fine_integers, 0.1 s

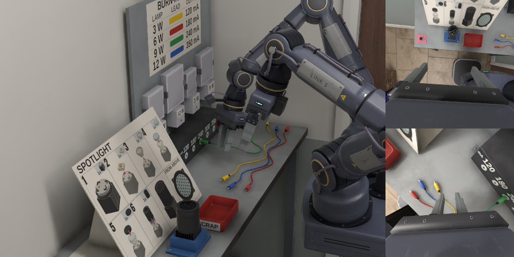R 470 -89 93, 16 21 -97, 81 -59 1, 26. L 236 343 341, 30 -1 -96, 0 -100 0, 110. Base. Camera -178 1613 926, 37 -84 -39, -92 -40 -2
47049,-8875,9261,-26767,-13687,-3567,2567,23589,34347,34108,31013,-32,4692,11000,0,0,0

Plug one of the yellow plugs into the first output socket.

45146,-5855,8198,-24809,-16510,-3249,2566,23613,34341,34079,31009,-27,4699,11000,12,-3,3
